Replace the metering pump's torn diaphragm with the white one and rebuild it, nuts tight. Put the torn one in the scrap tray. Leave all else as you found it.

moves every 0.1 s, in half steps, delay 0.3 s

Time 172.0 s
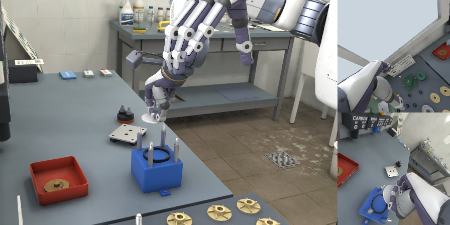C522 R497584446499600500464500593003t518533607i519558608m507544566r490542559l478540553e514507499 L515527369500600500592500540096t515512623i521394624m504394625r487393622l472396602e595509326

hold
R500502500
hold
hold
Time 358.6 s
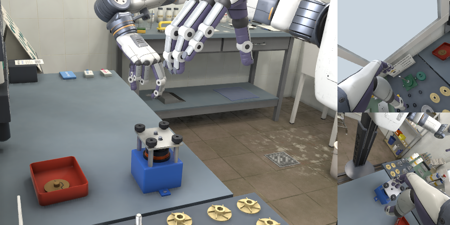C522 R489571466500600500578499438061t515509624i524585626m506585625r490541565l479539559e521513535 L516527370500600500592500540096t515512623i521394624m504394625r487393622l472396602e594510326

hold
hold
hold
R500500500
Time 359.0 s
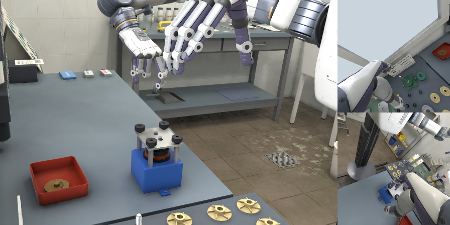C522 R489569471500600500578499438061t515509624i524585626m506585625r490540566l479539559e524513540 L515527369500600500592500540096t515512623i521394624m504394625r487393622l472396602e594510326

hold
hold
hold
hold
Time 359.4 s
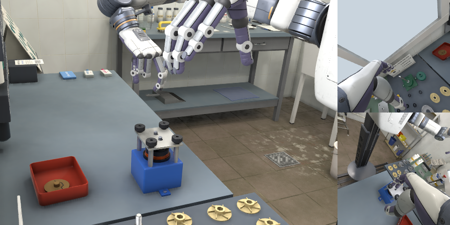C522 R489569471501600500578499438061t515509624i524585626m506585625r490540566l479539559e524513540 L515527369500600500592500540096t515512623i521394624m504394625r487393622l472396602e594510326

hold
hold
hold
hold
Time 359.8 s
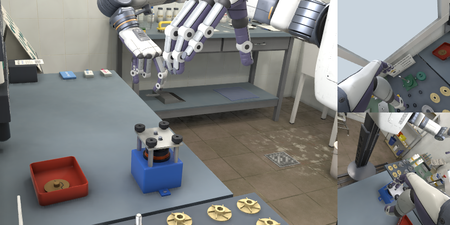C522 R489569471501600500578499438061t515509624i524585626m506585625r490540566l479539559e524513540 L515527369500600500592500540096t515512623i521394624m504394625r487393622l472396602e594510326

done
